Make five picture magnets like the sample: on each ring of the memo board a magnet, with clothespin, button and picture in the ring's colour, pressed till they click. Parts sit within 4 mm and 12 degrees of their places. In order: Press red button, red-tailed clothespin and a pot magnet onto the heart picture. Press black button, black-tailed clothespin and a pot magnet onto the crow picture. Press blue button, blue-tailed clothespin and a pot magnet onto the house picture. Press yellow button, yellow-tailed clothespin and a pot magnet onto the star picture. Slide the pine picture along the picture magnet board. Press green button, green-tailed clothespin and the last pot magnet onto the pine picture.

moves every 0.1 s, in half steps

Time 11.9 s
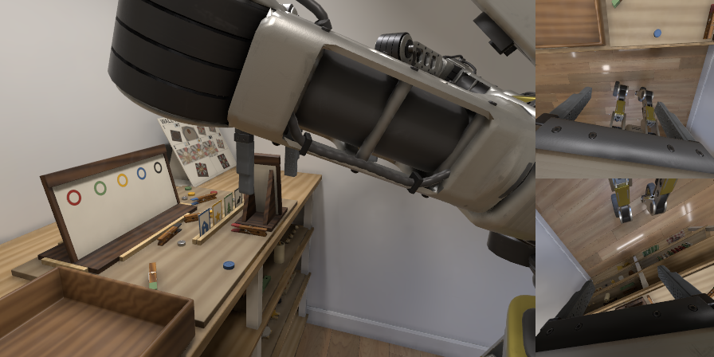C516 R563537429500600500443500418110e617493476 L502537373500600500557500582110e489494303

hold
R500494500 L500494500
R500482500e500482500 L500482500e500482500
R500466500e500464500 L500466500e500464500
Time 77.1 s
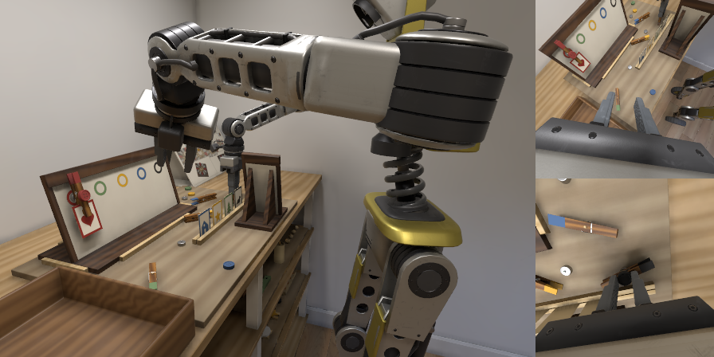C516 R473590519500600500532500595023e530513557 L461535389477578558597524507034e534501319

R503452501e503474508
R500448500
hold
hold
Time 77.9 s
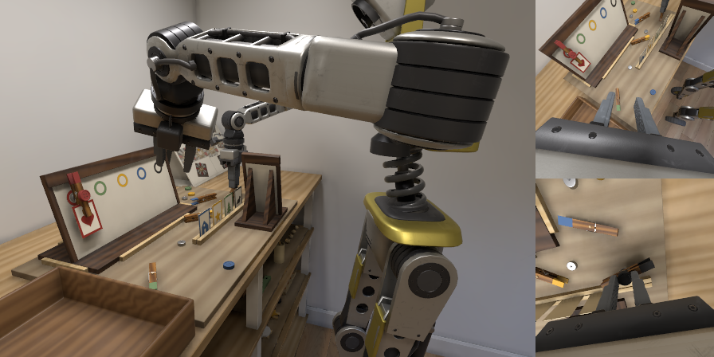C516 R473586519500600500532500595023e530510558 L461535389477578558597523507034e534501319

R500538500
R498520501
R500506500
hold
hold
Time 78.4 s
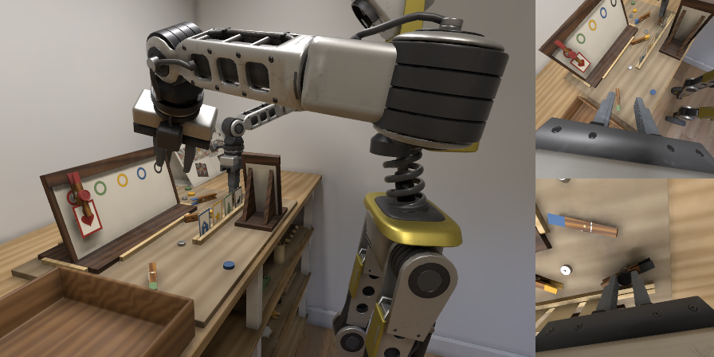C516 R473589519500600500532500595023e530512557 L461535389477578558597523507034e534501319

hold
R500500500500500500515
hold
hold
hold
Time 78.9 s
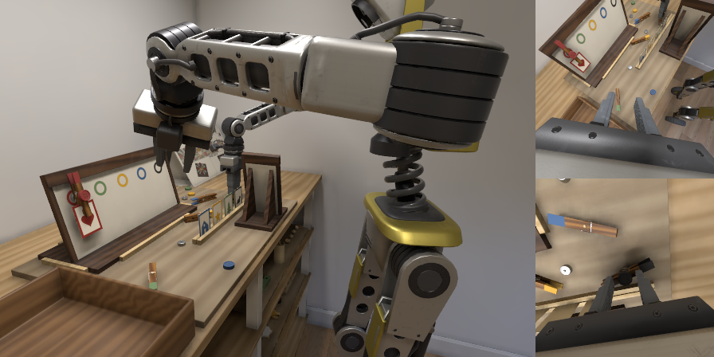C516 R473589519500600500532500595038e530512557 L461535389477578558597523507034e534501319

R500500500501500502500
R498498501503498508500
R496498501507492519500
R494496502510486535500
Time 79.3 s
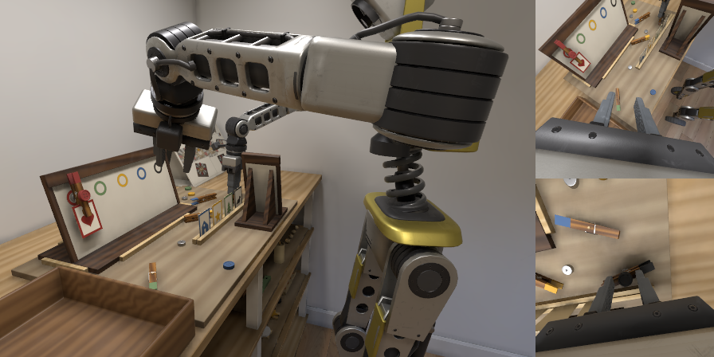C516 R472589519490599504528499596038e531512559 L461535389477578558597523507034e534501319

R494496502512484545500
R494496502510482547500
R496498499508482546500
R497496499506482547500
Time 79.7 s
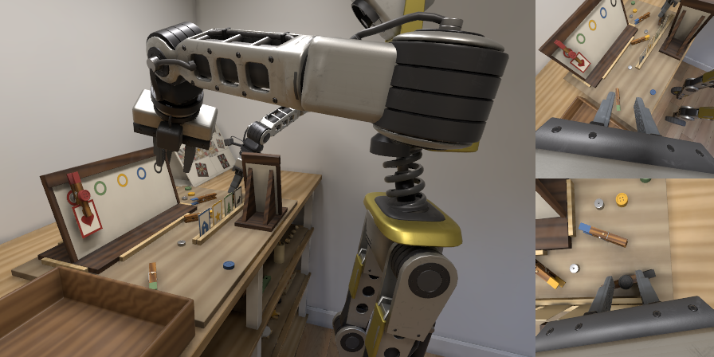C516 R471588519456589507515500599038e540512564 L461535389477578558597523507034e534501319

R500496500505484543500
R502496499504488537500
R499500498502492525500
R500504500501496510500
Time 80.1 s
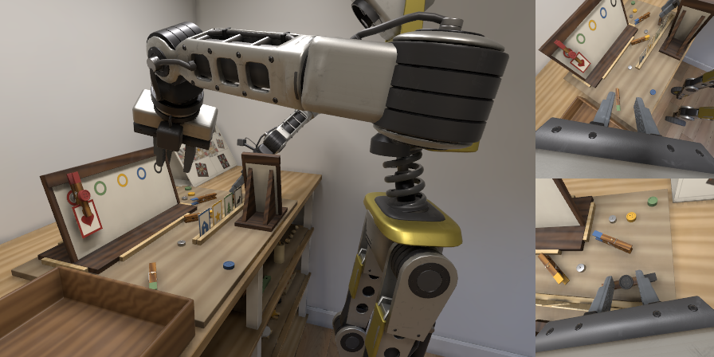C516 R472588519436577504507500600038e548514566 L461535389477578558597523507034e534501319

R500506500
hold
hold
hold
R498500501500500500462 L505490520495506498500
